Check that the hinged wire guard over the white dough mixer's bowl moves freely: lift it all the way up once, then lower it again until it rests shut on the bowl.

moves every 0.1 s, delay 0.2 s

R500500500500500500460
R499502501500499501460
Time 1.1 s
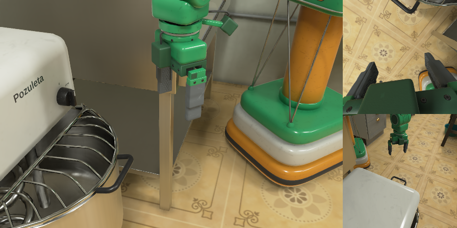C535 R501589384500600500450500587094e537495435

R498505501500497503460
R496511502501493507464
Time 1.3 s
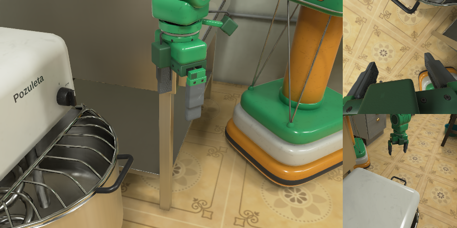C535 R501589384500600500450500586086e537495435

R494517503501490510500
R493519502501488512500
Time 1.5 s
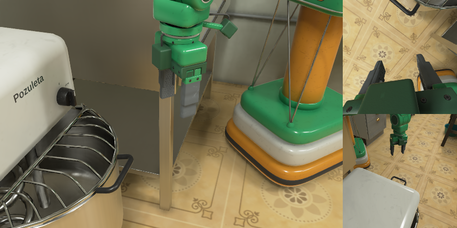C535 R500590384497600500447498585057e538495435

R492519502501488513500
R492518503501487513500
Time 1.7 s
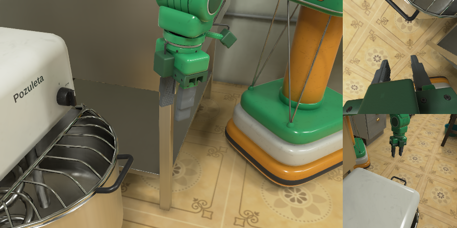C535 R499594385489599500441493580043e540496435

R492516502501487513500
R493515500501487513500
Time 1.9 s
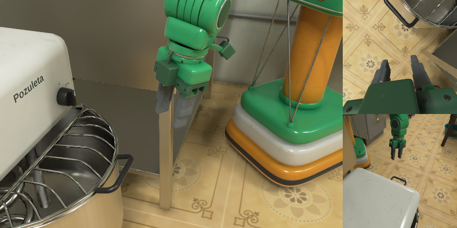C535 R497599385479598500434486574043e542497434

R492513499501487513500
R492513501501488513500
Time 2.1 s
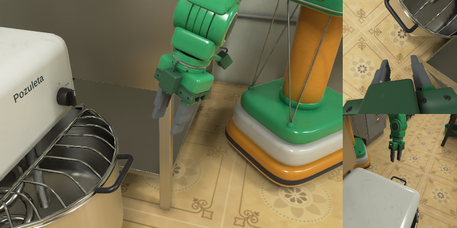C535 R495603385470595498429479567043e545498434

R492511499501488513500
R492511499501487513500
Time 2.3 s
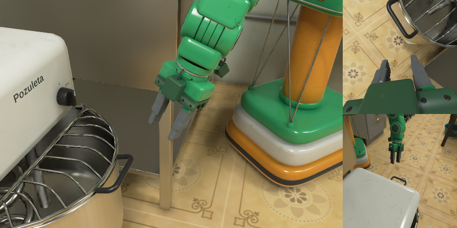C535 R494606386462592495425472560043e547500433

R493511500501487513500
R493508498500487513500
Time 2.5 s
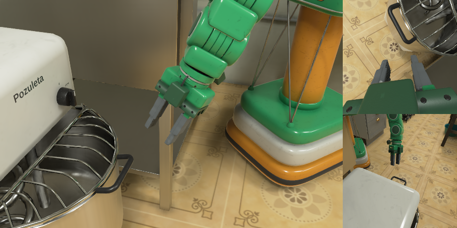C535 R492608385453588492423464553043e549502433

R493508498501487513500
R493508498501487513500
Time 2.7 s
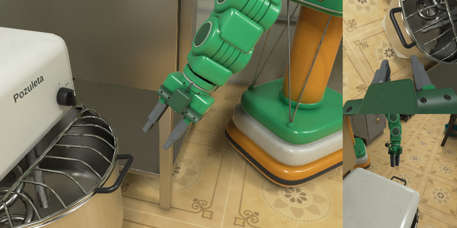C535 R490611385446583487422456545043e551505434

R492507497501488513500
R493506497501488512500
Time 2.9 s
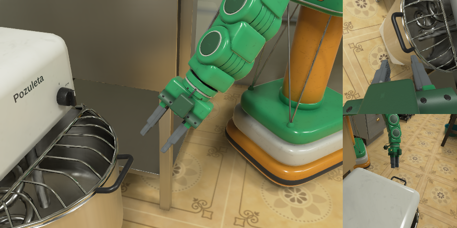C535 R489612384440578482422449537043e552508436

R494505497501487512500
R495504498501489510500
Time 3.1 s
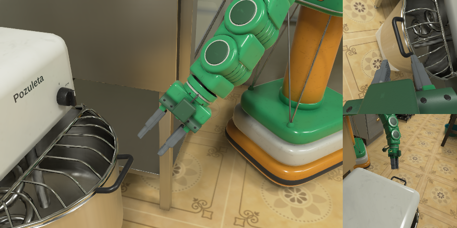C535 R487614384434572477425441530043e552513439

R496501497500492508500
R497499498500496505500
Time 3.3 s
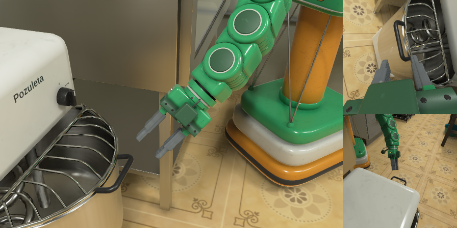C535 R486615383431566471428435522043e551518443

R499500499500498502500
R500500500
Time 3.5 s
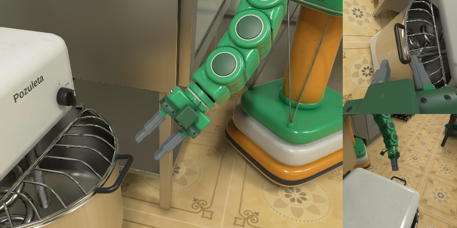C535 R485615382429563467430431519043e550522446

hold
hold
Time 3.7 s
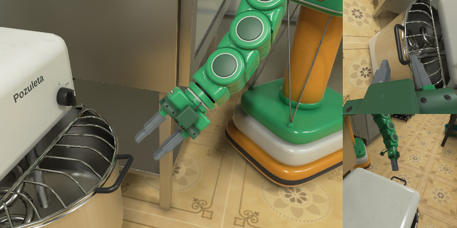C535 R485615382429562467430430518043e550522447

R498501498
R495504494501500502500
R491507490501500504500
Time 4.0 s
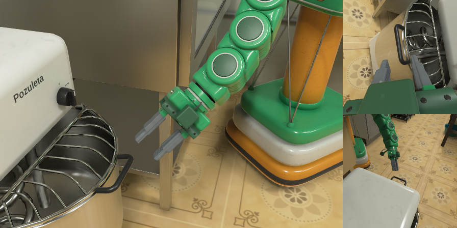C535 R486615382429562467430430518043e550523447

R488510487501500505500
R484511486502500506500
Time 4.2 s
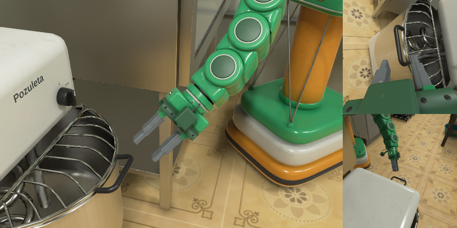C535 R484616381428562467431430517043e549524446

R483512486502500507500e498532490
R483511489502500508500e500529488
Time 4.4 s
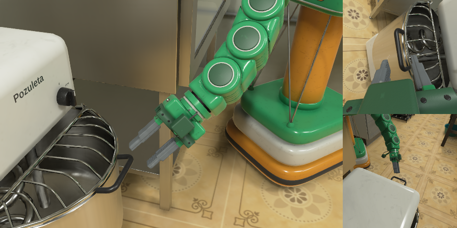C535 R482618378426559468434427517043e548530445

R485510492501500507486e502524488
R488507494501500505500e502517490
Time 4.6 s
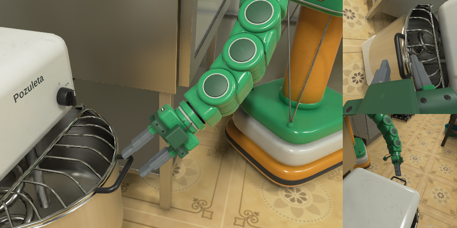C535 R479620376424557468436425516043e547537443

R492503496500500503461e501509493
R496501497500500501500
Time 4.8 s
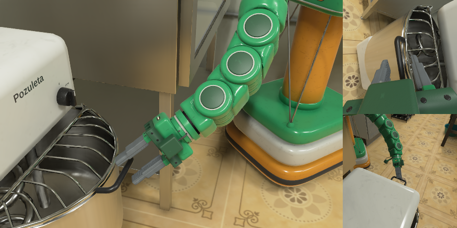C535 R475623373421553469441420515039e548542440

R499499499
R499494499500500499500
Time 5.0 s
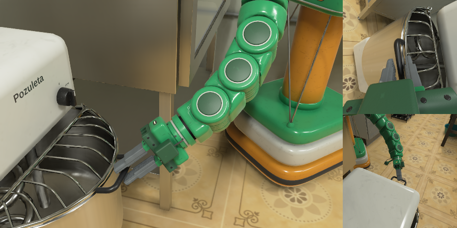C535 R473624372420551469443419515015e548544438

R499489499
R499477499499500498500
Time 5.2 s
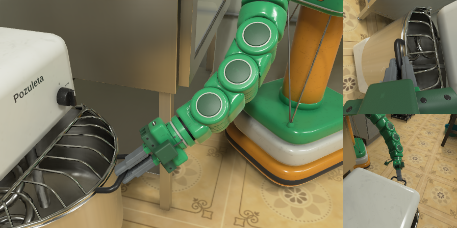C535 R473624372420551469443419515012e548544438

R497465500499500497500
R492458501499500497500
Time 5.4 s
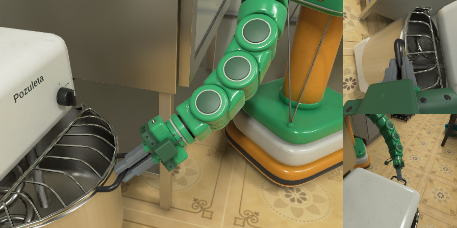C535 R473623372420552469442420515012e548541438

R487455502498500496500
R480454504498500495500
